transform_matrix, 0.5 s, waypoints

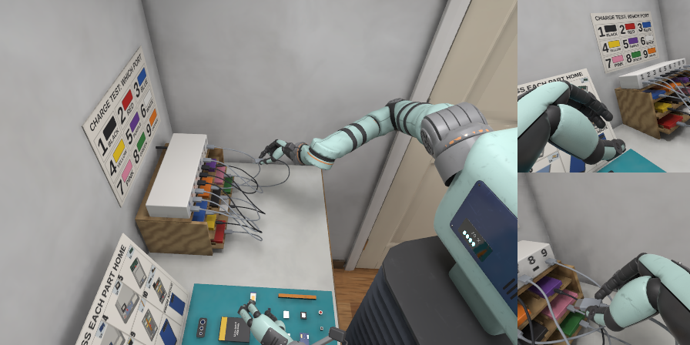R 356 -509 209, 79 -9 -61, -11 -99 -1, 4, tips 13 28 104, 13 51 105, 6 38 53. L 453 -66 208, 3 -72 -69, -78 42 -47, 26, tips 13 -20 104, 18 -58 105, 4 -58 105. Base. Camera 509 192 875, -14 -69 -71, -98 19 0
right matrix: 0.601 -0.112 0.791 0.356 -0.073 -0.994 -0.086 -0.509 0.796 -0.006 -0.606 0.209; gripper: 0.004; thumb: 0.013 0.028 0.104; index: 0.013 0.051 0.105; middle: 0.006 0.038 0.053
left matrix: -0.630 -0.777 0.026 0.453 -0.551 0.423 -0.720 -0.066 0.548 -0.467 -0.694 0.208; gripper: 0.026; thumb: 0.013 -0.020 0.104; index: 0.018 -0.058 0.105; middle: 0.004 -0.058 0.105
base: 0.000 0.000 0.000

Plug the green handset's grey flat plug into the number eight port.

right matrix: 0.598 -0.267 0.756 0.440 -0.156 -0.964 -0.217 -0.567 0.786 0.012 -0.618 0.209; gripper: 0.000; thumb: 0.014 0.034 0.102; index: 0.014 0.044 0.103
left matrix: -0.630 -0.776 0.025 0.453 -0.550 0.423 -0.720 -0.067 0.548 -0.468 -0.693 0.207; index: 0.018 -0.059 0.105
